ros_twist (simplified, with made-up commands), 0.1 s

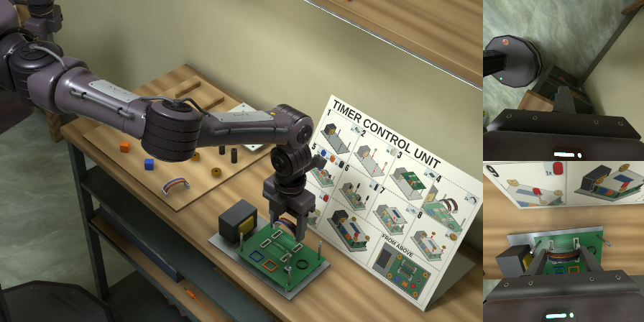R 352 -613 76, 0 0 -100, -12 -99 0, 65. L 453 251 138, 0 -1 -100, 96 29 0, 0. Base. Camera -636 -1239 1307, 59 45 -66, 60 -80 0

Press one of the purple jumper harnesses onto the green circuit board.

right_twist: {linear: {x: 0.000, y: 0.000, z: 0.000}, angular: {x: 0.00, y: 0.00, z: 0.00}}
right_gripper: {position: 0.055}
left_twist: {linear: {x: 0.000, y: 0.000, z: 0.000}, angular: {x: 0.00, y: 0.00, z: 0.00}}
left_gripper: {position: 0.000}
cmd_vel: {linear: {x: 0.000, y: 0.000}, angular: {z: 0.00}}
